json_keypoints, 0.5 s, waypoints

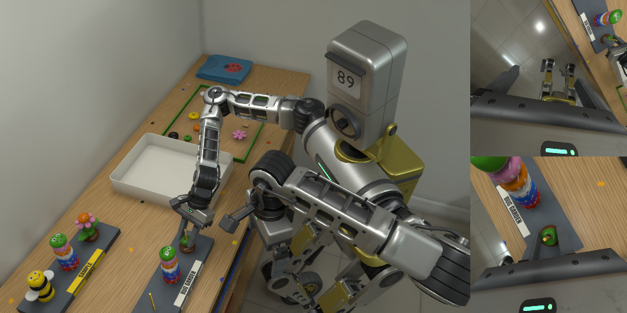R 472 -111 73, 42 27 -87, 54 -84 0, 31. L 358 186 400, 0 0 -100, 0 -100 0, 110. Base. Camera 563 589 1069, -24 -69 -69, -95 33 1
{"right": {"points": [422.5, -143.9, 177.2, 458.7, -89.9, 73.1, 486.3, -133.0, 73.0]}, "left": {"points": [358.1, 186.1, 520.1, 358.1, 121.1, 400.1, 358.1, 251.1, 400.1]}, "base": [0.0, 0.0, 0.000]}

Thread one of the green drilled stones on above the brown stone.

{"right": {"points": [422.0, -144.4, 165.4, 460.4, -93.8, 61.3, 483.8, -130.3, 61.2]}, "left": {"points": [358.0, 186.3, 519.8, 358.0, 121.3, 399.8, 357.9, 251.3, 399.8]}, "base": [0.0, -0.1, 0.000]}
